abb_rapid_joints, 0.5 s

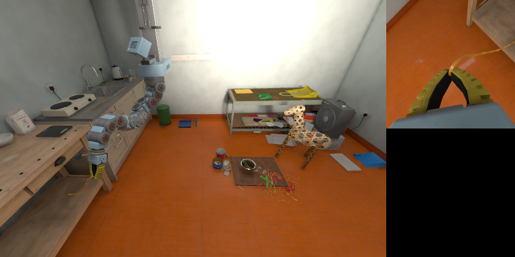R joints 42 24 -25 13 -24 -34 16, 863 -156 951, 45 -14 -88, -40 -91 -6, 0. Torso joints 124. Base. Camera 1360 424 1588, -84 -9 -54, -8 100 -4
MoveAbsJ [42.4,23.8,-25.2,13.4,-24.1,-34.1,16.5], vmax, fine, tool0;
g_MoveTo 0.0;
Set_torso [123.7];
Set_base [0.0,0.0,0.0];

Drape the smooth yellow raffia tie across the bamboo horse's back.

MoveAbsJ [42.3,23.8,-25.3,13.4,-24.3,-34.1,16.5], vmax, fine, tool0;
g_MoveTo 0.5;
Set_base [-0.5,87.5,13.5];
